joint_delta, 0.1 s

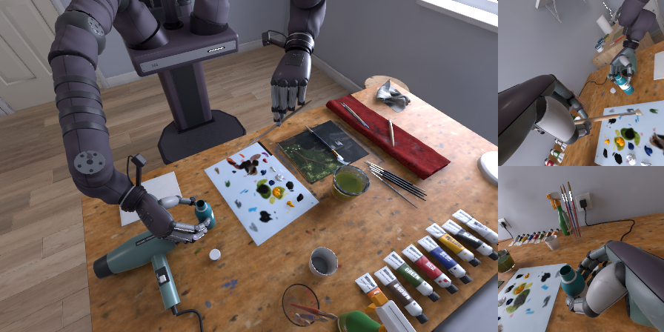R joints 17 77 3 32 46 45 -29, 828 -210 71, 5 78 -63, 100 -7 0, 37, tips 15 14 140, 21 66 141, 4 67 141, -12 61 136, -27 63 121. L joints -20 49 -22 70 63 33 -94, 770 45 236, 30 -18 -94, -59 73 -33, 0, tips 15 -32 139, 15 -50 141, 7 -37 66, -10 -36 58, -23 -35 52. Torso joints 533. Camera 1102 -213 600, -53 27 -80, 47 88 -1

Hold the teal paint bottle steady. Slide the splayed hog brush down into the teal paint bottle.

R500500500500500500500485t500503500i500497499m500500500r500500500l500500500 L440524500456445483485501t501494498i501506498m500500500r500501500l500501500
